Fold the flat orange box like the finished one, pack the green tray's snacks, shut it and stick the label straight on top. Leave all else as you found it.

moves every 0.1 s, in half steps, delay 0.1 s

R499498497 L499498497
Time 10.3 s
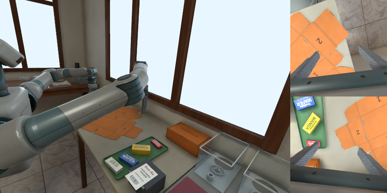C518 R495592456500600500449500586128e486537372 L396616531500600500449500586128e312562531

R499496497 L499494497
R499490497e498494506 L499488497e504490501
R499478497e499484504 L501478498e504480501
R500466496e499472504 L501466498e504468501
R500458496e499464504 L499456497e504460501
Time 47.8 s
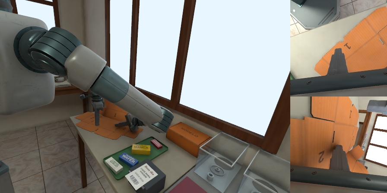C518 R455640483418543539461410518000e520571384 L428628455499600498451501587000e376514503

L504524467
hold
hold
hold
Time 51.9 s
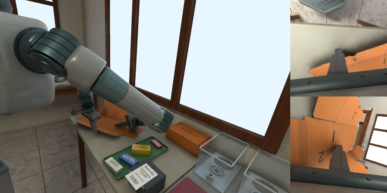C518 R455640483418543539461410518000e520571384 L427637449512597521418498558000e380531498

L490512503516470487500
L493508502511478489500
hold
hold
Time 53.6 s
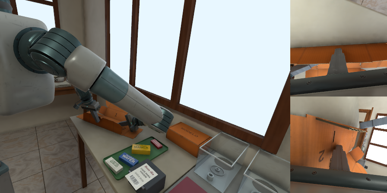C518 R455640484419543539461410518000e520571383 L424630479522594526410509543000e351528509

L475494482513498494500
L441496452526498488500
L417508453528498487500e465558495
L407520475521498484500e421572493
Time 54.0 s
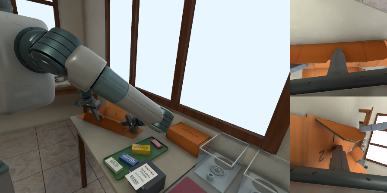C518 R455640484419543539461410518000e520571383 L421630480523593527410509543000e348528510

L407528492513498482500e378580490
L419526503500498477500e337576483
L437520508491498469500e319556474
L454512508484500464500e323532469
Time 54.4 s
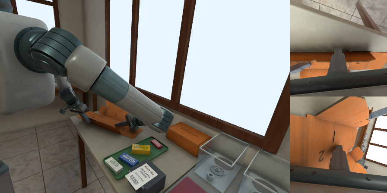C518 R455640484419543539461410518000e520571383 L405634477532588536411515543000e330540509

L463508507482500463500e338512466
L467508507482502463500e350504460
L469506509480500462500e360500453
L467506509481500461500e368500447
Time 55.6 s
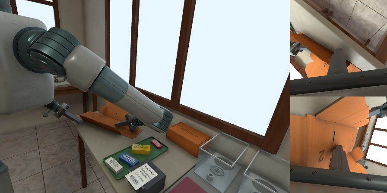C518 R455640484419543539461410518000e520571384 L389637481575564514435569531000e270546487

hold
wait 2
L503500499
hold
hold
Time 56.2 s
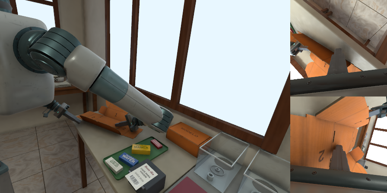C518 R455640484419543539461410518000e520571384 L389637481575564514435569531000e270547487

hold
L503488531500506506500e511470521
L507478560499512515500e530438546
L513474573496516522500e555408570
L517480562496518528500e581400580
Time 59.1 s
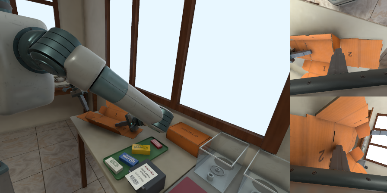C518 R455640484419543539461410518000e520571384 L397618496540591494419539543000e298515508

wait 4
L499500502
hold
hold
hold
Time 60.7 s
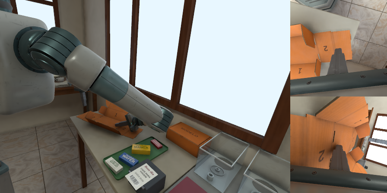C518 R455640484419543539461410518000e520571384 L382619519509600499412508546000e304507510

L440582550503500514500e493562497
L448588536502500507500
L464564521
hold
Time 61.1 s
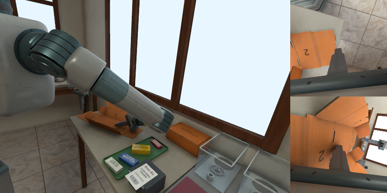C518 R455640484419543539461410518000e521571383 L372632528500600500412500547000e305515510

hold
L500502500
hold
L500504500
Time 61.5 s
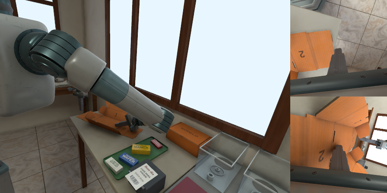C518 R455640484419543539461410518000e521571383 L371634528500600500412500547000e305518510

L502518501
L503534499
L503544497
L505542498
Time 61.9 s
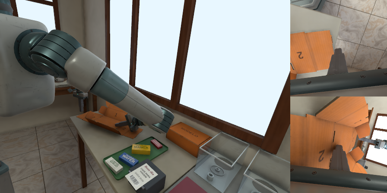C518 R455640484419543539461410518000e521571383 L371639528500600500412500547000e306521510

L512526496
L518514492
L518504492
L515502493
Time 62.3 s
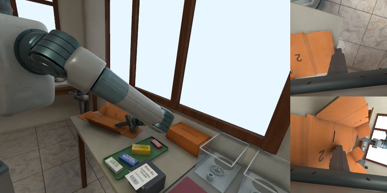C518 R455640484419543539461410518000e521571383 L373642527499600500412499547000e308523510

L513496494
L513488494
L514480492
L515470493e499480502
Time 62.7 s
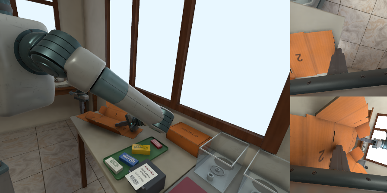C518 R455640484419543539461410518000e521571383 L373641527499600501411498546000e309523511

L521460491e503476503
L527452487e503472503
L534446483e501472503
L540448479e511472504
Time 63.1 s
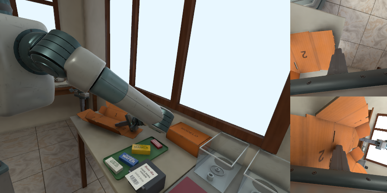C518 R455640484419543539461410518000e521571383 L375634526498600501412498547000e308519511

L545454477
L551462474
L554470471
L551480474
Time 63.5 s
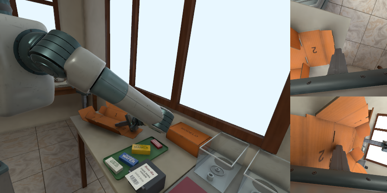C518 R455640484419543539461410518000e521571383 L381625523499600501411498547000e311514512

L519498490
L483514511
L446530529
L431540536498500495500e449520489
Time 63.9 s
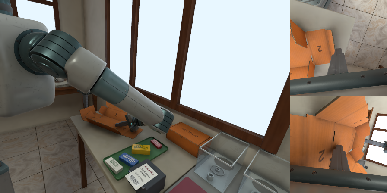C518 R455640484419543539461410518000e521571383 L383624522499600500412499547000e312513512

L446532529492500486500
L471514515488500476500
L492500503482500468500
L501496498482500463500
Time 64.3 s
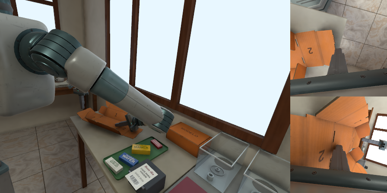C518 R455640484419543539461410518000e521571383 L375629526511599494412513547000e299517509

L502496501482500463500
L502496501482500463500
L504494501480500462500
L503494499480500462500
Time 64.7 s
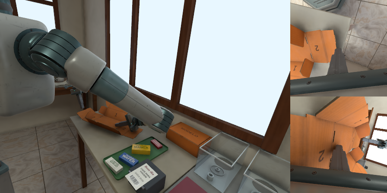C518 R455640484419543539461410518000e521571383 L375628526530594484417534544000e290522505

L502492501480500462500
L502492501484500464500
L502494501488498474500
hold
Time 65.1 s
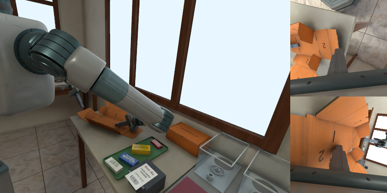C518 R455640484419543539461410518000e521571383 L375627526549583474427556539000e283529501

hold
hold
hold
hold
L508516497495500490530
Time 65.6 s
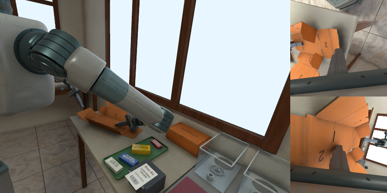C518 R455640484419543539461410518000e521571383 L375627526552581473428559538000e281532499

L518532492490500481500e512542496
L532548484490500481500
L541548482
L545526477
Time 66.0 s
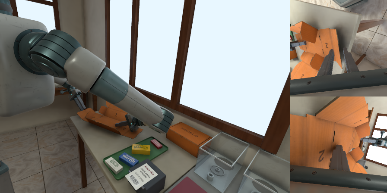C518 R455640484419543539461410518000e521571383 L378632524559575469434567535030e282537499

L543498478
L529484485500500500500
hold
hold
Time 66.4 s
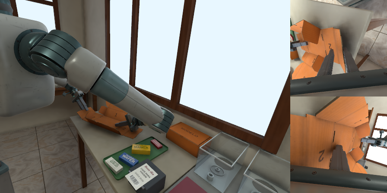C518 R455640484419543539461410518000e521571383 L385633521560574469435567535030e286539500

L503500499
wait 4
L503500499
hold
hold
hold
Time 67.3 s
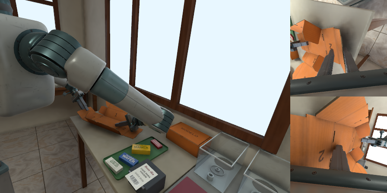C518 R455640484419543539461410518000e521571383 L385633521560574469435567535030e286539500

L508484497506500513470
L513466494513500527500
L521452491518500537500e537406538
L523452490521500540500e554396542
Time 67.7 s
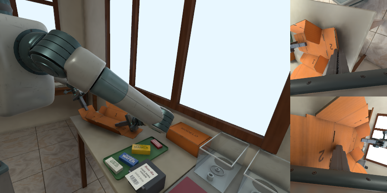C518 R455640484419543539461410518000e521571383 L387629520553580472429559537002e287535501

L526452488520500538500
L528454487520502538500
L531456486518502537500
L534460483518502537500
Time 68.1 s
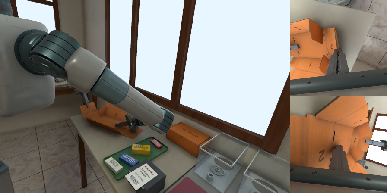C518 R455640484419543539461410518000e521572383 L391621518532594484417535544002e297517508

L537462482517500539500
L542462480517500539500e628436519
L553460473517500534500e631438511
L566456467513502528500e633448504
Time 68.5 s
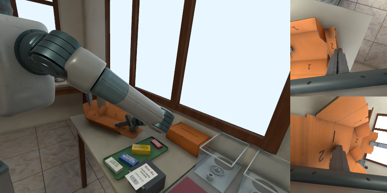C518 R455640484419543539461410518000e521571383 L397615514510599496412511546002e316505512

L580464460509500521500e627462497
L582474459507500515500
L553486473
L515494493498500499500
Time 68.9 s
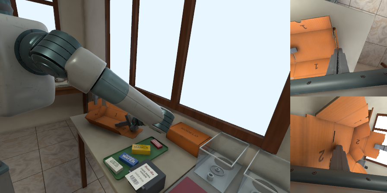C518 R455640484419543539461410518000e521571383 L410609508496600503411495546002e338497512

L468504518494500489500
L438512532489500479500
L431518536484500470500
L438522532481500465500
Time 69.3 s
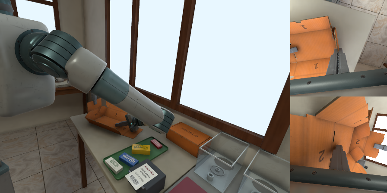C518 R455640484419543539461410518000e521571383 L405610510503600499412503547002e334499513

L449524528480500462500
L454522525481500465500e381552482
L468516518488500476500
L483506511494500489500
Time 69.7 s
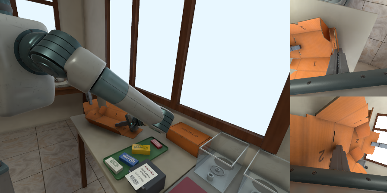C518 R455640484419543539461410518000e521571383 L396614515525596487415528545002e309508511

hold
hold
hold
L500500500500500500500
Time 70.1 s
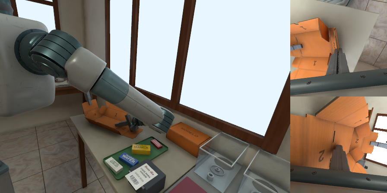C518 R455640484419543539461410518000e521571383 L395615515528595486416531544002e304510510

hold
hold
hold
R497526490 L497496501501500503540
R497514492 L495488502501500503540
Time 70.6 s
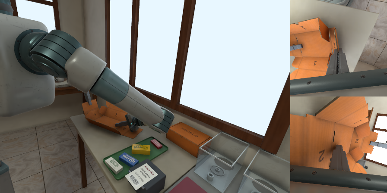C518 R455640484419543539461410518000e521571383 L395615515528595485416532544002e303510510

R497500492 L487454506501502503540
R499484491 L485424507502506501540
R520460486495500490500 L496422499504518500540
R548436482494500487500 L516446487509532499524
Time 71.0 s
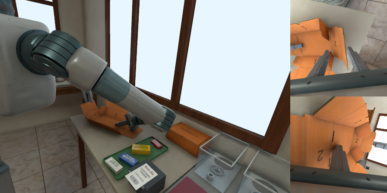C518 R455639484420546538459411520000e522569383 L394609517527595486416531545075e301507509

R576424480493502485500e555416480 L532474478511540498500e539486511
R592432477491502484500e551414479 L542488475511544498500e551492513
R602440485490502481500e544418487 L543494476511544498500e551496513
R606446498490502477500e533424498 L543496476511544498500e553500512
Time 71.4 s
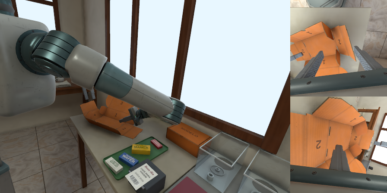C518 R465628480424554537452416524000e531557379 L398602514525596486428528564100e304503510

R608450515488502474500e523428517 L542496475511544498500e551502511
R603456533487504472500e514436537 L542496475510544497500e552502509
R594470557487504472500e500448562 L542496475510544497500
R580482578488504474500e485464590 L541496477511544498500
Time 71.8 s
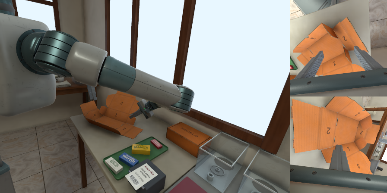C518 R484619482434566535441425530000e536543379 L406601510522596486448524582100e312502512

R566492596490502477500 L541498477511544498500
R553498597490502477500 L538502478511544498500
R531500570 L536510479511544498500
R514500535497502490500 L533516481511544498500
